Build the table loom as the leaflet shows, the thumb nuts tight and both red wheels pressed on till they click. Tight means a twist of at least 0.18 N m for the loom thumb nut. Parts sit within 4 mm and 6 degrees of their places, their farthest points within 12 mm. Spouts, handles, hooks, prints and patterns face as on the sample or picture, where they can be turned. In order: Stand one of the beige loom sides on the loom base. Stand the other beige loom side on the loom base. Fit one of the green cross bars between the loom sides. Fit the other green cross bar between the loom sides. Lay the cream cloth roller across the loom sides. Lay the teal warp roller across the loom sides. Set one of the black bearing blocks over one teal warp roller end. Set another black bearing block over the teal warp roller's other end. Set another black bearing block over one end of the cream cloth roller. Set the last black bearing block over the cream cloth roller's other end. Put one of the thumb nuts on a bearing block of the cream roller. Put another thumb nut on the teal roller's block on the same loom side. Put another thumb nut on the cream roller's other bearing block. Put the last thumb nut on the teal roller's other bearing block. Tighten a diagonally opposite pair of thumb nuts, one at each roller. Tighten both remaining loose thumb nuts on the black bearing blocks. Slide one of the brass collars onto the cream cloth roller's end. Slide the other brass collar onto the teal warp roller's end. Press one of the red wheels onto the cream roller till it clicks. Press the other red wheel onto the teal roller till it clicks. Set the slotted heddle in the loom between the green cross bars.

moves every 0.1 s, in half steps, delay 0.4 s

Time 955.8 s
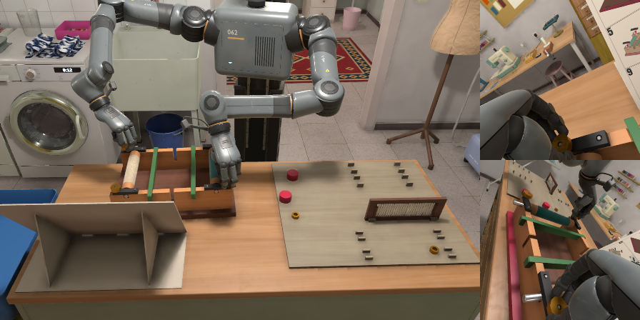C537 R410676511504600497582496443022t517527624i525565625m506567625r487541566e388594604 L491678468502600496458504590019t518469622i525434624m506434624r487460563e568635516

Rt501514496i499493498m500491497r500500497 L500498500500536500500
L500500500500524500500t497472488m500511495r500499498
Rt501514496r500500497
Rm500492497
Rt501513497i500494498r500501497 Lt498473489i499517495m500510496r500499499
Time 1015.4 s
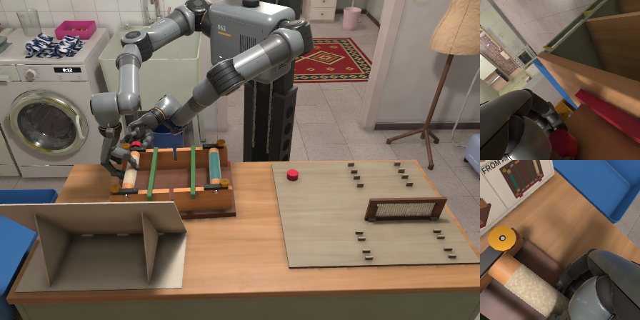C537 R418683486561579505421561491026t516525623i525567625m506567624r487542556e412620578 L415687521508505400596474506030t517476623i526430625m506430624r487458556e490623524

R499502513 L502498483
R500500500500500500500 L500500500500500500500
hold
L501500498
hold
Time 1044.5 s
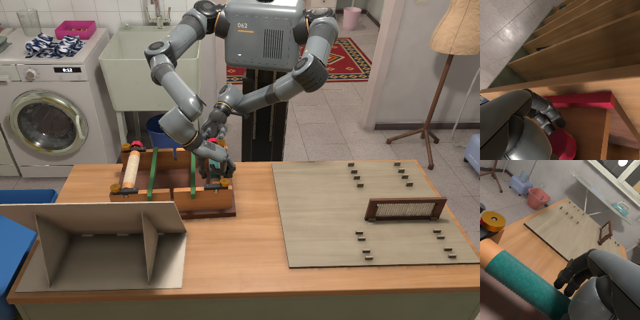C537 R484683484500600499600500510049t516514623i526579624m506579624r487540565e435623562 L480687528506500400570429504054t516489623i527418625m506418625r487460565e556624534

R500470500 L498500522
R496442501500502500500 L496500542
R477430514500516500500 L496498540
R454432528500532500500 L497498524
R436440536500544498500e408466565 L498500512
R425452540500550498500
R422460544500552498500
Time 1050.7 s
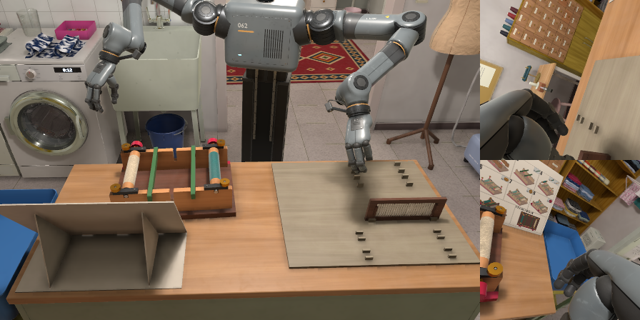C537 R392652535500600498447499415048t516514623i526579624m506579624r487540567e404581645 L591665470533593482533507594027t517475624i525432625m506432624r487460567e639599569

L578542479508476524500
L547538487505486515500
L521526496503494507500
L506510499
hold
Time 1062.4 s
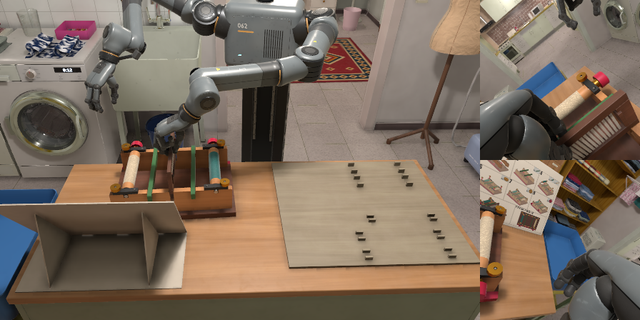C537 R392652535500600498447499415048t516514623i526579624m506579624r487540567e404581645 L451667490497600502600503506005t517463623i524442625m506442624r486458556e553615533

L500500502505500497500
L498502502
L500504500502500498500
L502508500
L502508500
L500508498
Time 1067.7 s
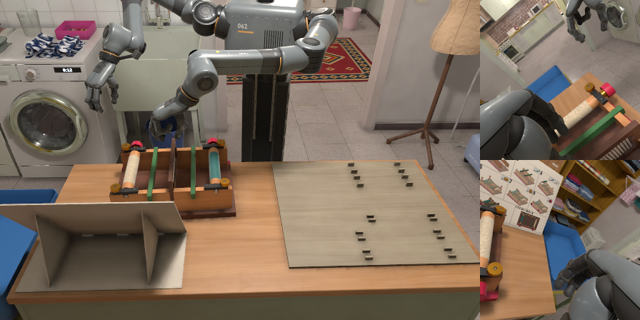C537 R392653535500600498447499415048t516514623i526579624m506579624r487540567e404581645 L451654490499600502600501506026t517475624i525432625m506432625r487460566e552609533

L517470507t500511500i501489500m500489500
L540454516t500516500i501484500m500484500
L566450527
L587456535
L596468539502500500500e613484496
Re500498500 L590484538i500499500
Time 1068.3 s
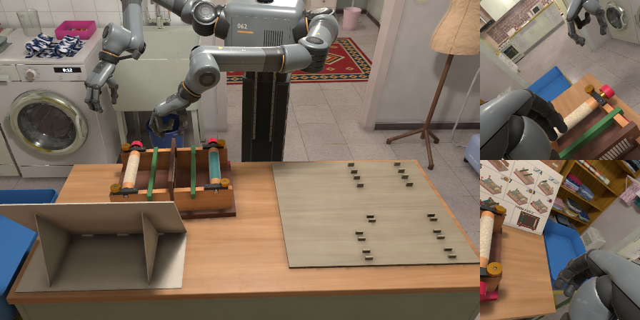C537 R391653535500600498447499416048t516514623i526579624m506579624r487540567e404581645 L453650491499600501600501506039t517481624i526425625m506425625r487460566e555608532

L579500534
L556512525
L534524515
L515522507
hold
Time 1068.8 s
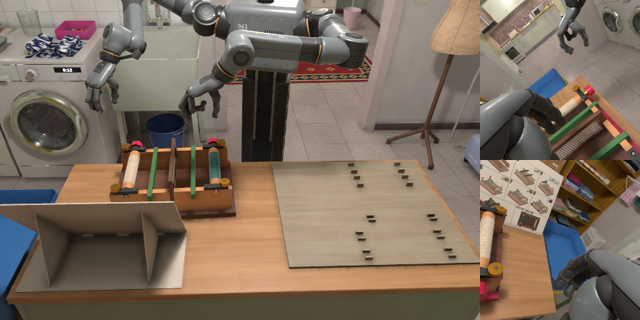C537 R392652535500600498447499415048t516514623i526579624m506579624r487540567e404581645 L476641501498600501600502507059t517491624i527416625m506416625r487460566e582603530

hold
L500500500
hold
hold
hold
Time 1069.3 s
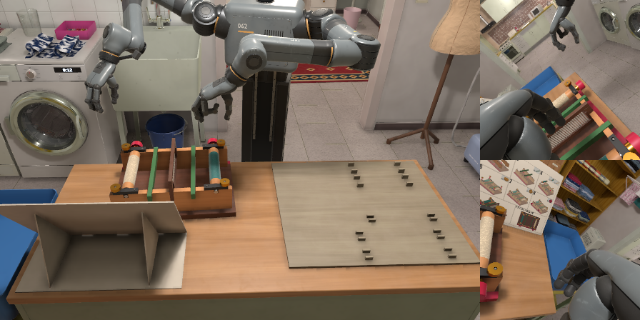C537 R392653535500600498447499415048t516514623i526579624m506579624r487540567e404581645 L483645504498600502600502506060t517491624i527415625m506416625r487460566e592605532

hold
hold
hold
hold
hold
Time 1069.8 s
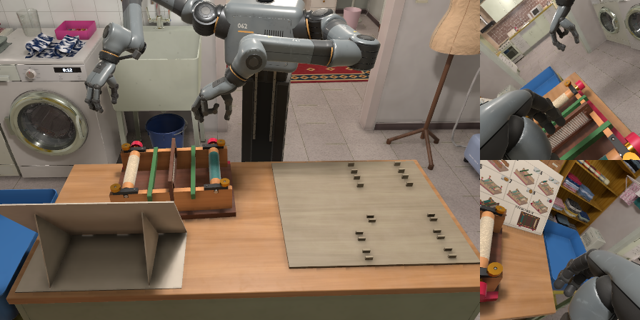C537 R392652535500600498447499416048t516514623i526579624m506579624r487540567e404581645 L483645504498600502600502506060t517491624i527415625m506416625r487460566e592605532

hold
hold
hold
hold
hold
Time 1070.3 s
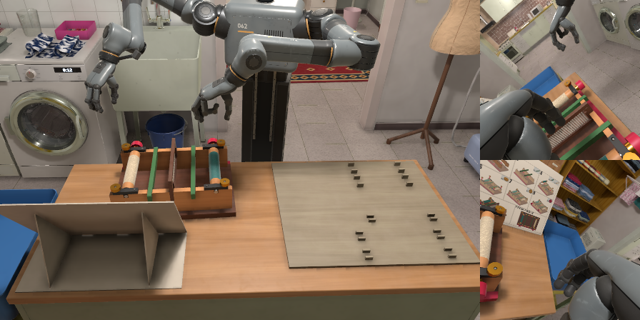C537 R392653535500600498447499416048t516514623i526579624m506579624r487540567e404581645 L483645504498600502600501506060t517491624i527415625m506416625r487460566e592605531

done
